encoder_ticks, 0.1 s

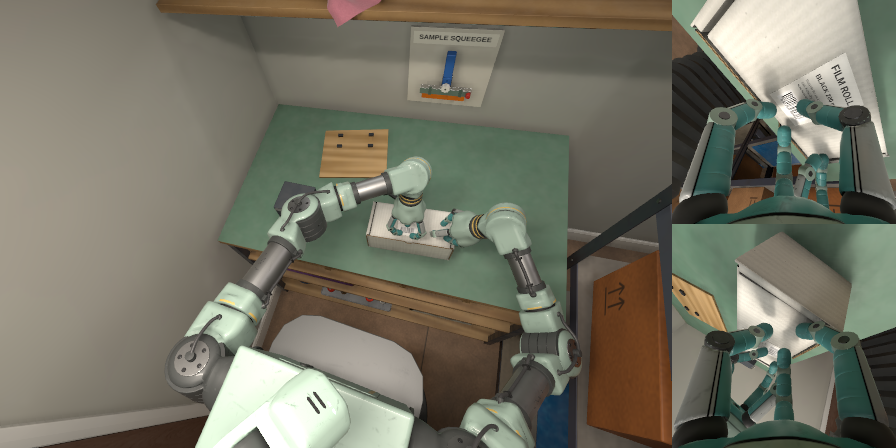R joints 47 31 -40 92 101 -101 -113, 562 -128 122, 16 50 -85, -98 -1 -20, 30, tips 0 -23 146, 20 12 147, -20 12 146. L joints 75 0 -80 56 121 -117 -82, 538 -27 116, -19 -1 -98, 98 6 -19, 28, tips 0 25 144, 16 -9 143, -20 -11 143. Torso joints 425. Base. Camera 136 -98 1040, 35 27 -89, 33 -93 -15
2580,2399,1595,3091,3192,903,759,30,0,-23,146,20,12,147,-20,12,146,2905,2051,1134,2691,3424,719,1116,28,0,25,144,16,-9,143,-20,-11,143,425,0,0,2048

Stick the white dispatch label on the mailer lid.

2577,2398,1597,3091,3190,906,756,33,0,-23,146,23,13,148,-20,12,146,2903,2052,1131,2696,3425,717,1122,33,0,31,147,26,-15,147,-26,-15,146,425,0,0,2048
